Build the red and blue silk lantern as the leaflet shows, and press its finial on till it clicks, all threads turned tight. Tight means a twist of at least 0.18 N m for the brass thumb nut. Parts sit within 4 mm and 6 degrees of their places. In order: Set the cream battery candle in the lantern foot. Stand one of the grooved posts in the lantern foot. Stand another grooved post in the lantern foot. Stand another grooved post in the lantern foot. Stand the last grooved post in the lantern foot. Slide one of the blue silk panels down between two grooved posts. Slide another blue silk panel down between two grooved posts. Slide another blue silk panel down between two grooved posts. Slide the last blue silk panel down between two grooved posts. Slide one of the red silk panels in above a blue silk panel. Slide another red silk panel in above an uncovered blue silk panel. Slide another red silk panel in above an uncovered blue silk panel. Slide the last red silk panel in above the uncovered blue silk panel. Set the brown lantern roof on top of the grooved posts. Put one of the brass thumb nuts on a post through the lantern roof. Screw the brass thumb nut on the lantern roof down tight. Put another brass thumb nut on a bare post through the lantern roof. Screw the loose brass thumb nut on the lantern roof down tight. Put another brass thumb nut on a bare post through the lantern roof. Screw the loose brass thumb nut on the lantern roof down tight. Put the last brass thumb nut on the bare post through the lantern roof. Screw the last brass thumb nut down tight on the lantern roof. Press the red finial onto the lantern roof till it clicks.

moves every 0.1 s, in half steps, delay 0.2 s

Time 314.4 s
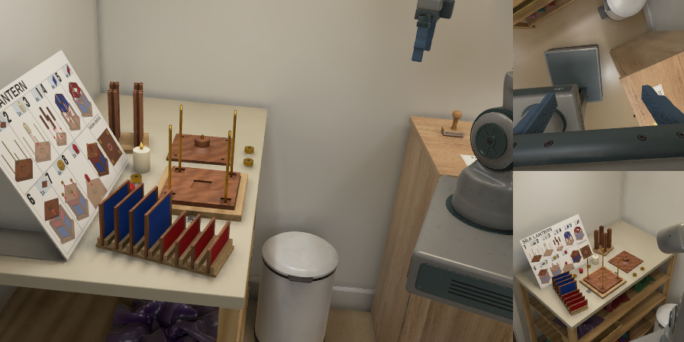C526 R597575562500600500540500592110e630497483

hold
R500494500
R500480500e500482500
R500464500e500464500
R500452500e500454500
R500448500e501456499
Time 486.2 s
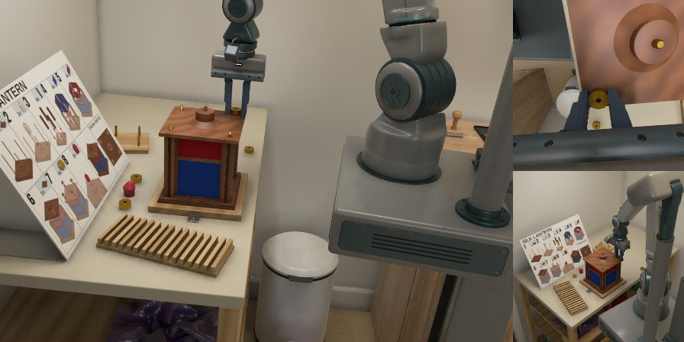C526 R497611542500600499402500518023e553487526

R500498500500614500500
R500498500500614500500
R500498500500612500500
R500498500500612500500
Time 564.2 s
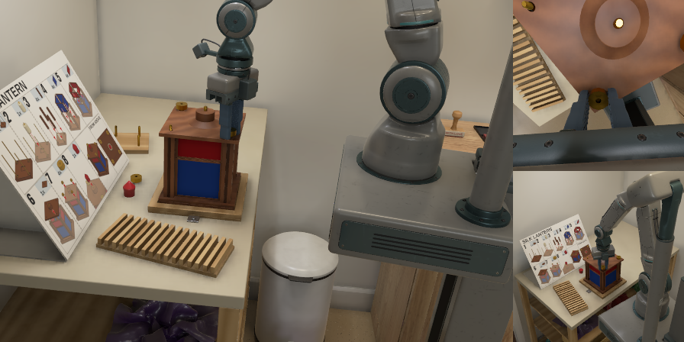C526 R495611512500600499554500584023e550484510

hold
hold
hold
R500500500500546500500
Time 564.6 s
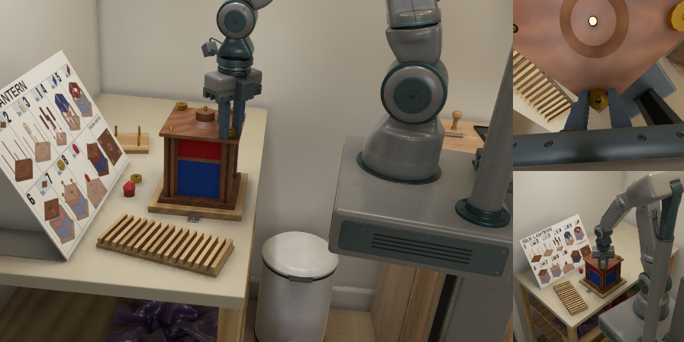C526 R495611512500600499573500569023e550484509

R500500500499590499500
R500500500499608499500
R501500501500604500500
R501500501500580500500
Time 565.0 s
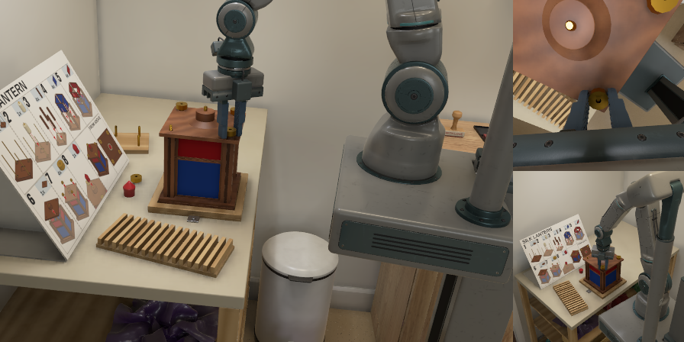C526 R495611512500600499591500543023e550484508

R501500501500554500500
R501500501500540500500
R501500501500536500500
R501500501500536500500
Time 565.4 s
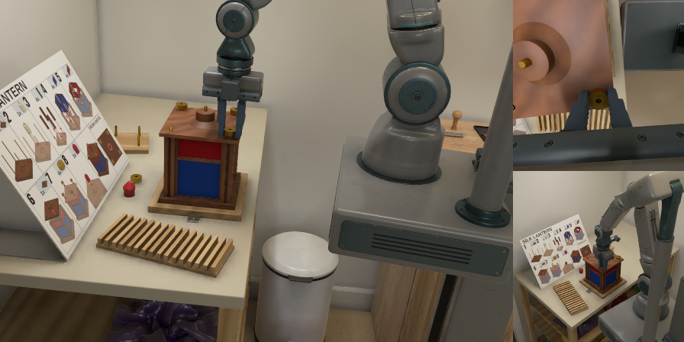C526 R495611512500600499599500484023e550484506

R501500501500540500500
R500500500500566500500
R500500500500588500500
R500500500500576500500
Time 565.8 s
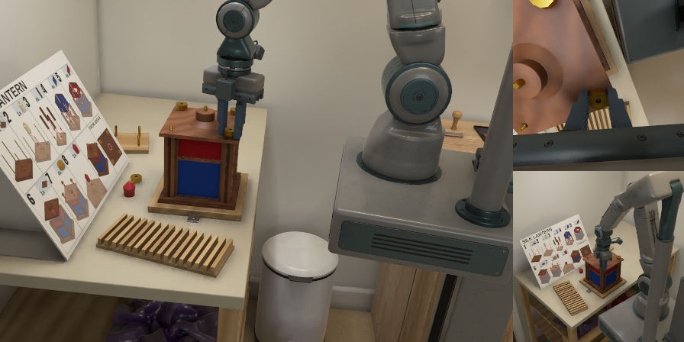C526 R495611512500600499591500458023e550484505

R500500500500500500500
hold
hold
hold
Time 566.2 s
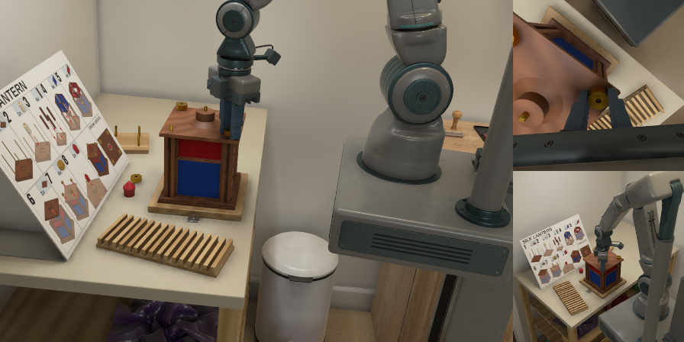C526 R495611512500600500568500427023e550484503

hold
R500500500500502500500
R500500500500524500500
R500500500500546500500
R500500500500538500500
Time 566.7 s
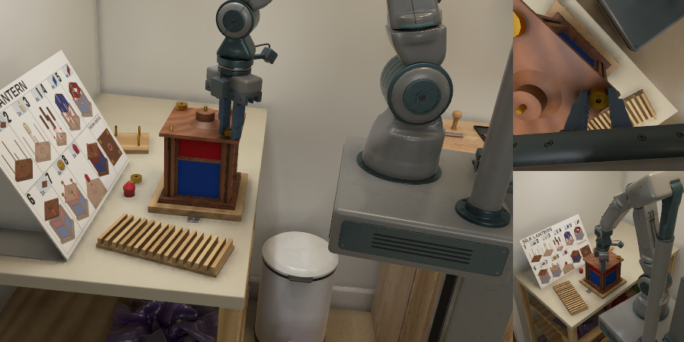C526 R495611512500600500571500430023e550484503

hold
hold
hold
R500500500500502500522
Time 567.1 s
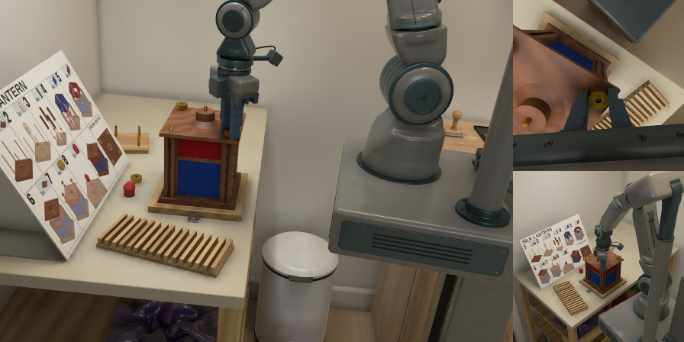C526 R495611512500600500556500417023e550484503

hold
hold
hold
hold
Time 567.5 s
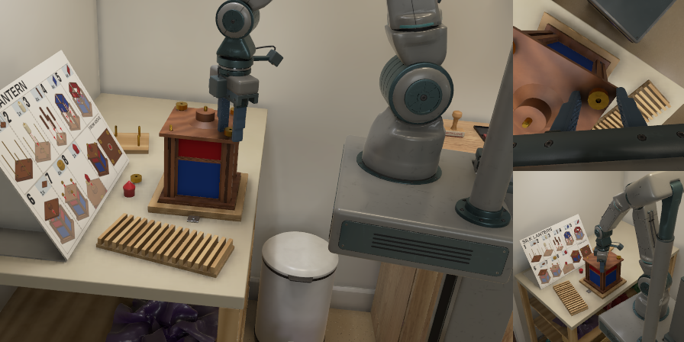C526 R495611512500600500555500417045e550484503

hold
R500480500
R499458501
R486432509500504500500
R465422517500508500500
R429442535500516500500
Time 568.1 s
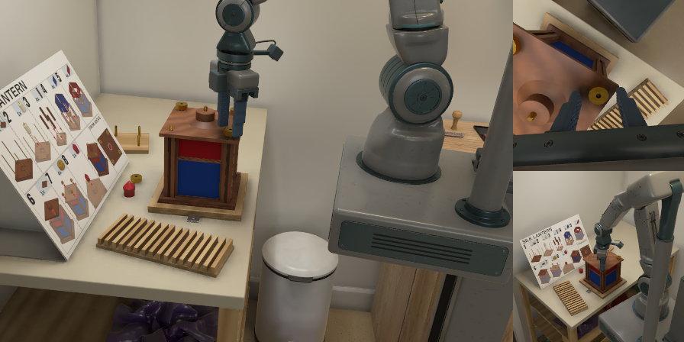C526 R495607512500600500555500417045e553483503

R397476552500522500500
R379510560501526499500
R381532559501526499500
R388548557500524500500
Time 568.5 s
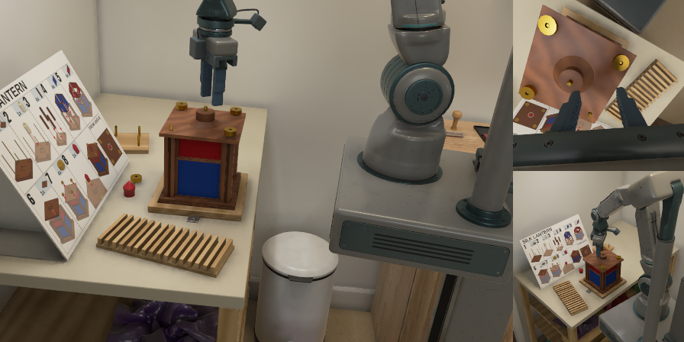C526 R481595519499600500546500411045e550484503

R392560555501522501500
R406582549501520501500
R424602538500518503500
R446620529500512503500e418580527
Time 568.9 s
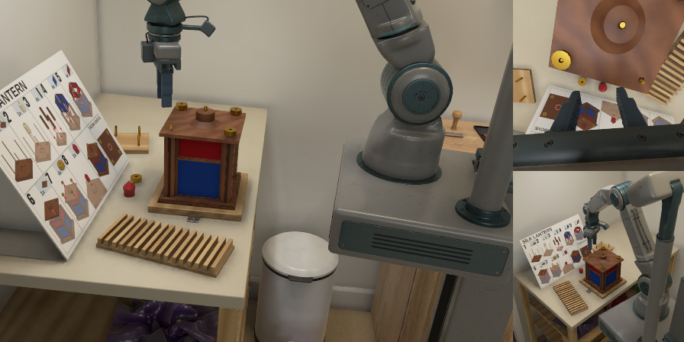C526 R456604531501600500529500404045e525496507

R464628518501508501500e429578527
R481622509
R490608505
R496580502
